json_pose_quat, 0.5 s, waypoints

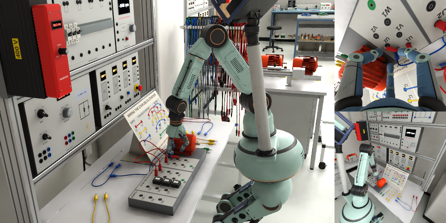R 314 172 106, 8 -15 -99, 97 23 5, 40, tips 0 -28 147, 24 14 147, -24 14 147. Base. Camera -183 1585 881, 33 -87 -36, -94 -34 -3
{"arm": {"position": [0.314, 0.172, 0.106], "rotation": [0.079, 0.619, 0.781, -0.032], "gripper": 0.040, "thumb": [0.000, -0.028, 0.147], "index": [0.024, 0.014, 0.147], "middle": [-0.024, 0.014, 0.147]}, "base": [0.000, 0.000, 0.000]}

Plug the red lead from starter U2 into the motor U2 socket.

{"arm": {"position": [0.315, 0.167, 0.064], "rotation": [0.078, 0.619, 0.781, -0.032], "middle": [-0.023, 0.014, 0.146]}}
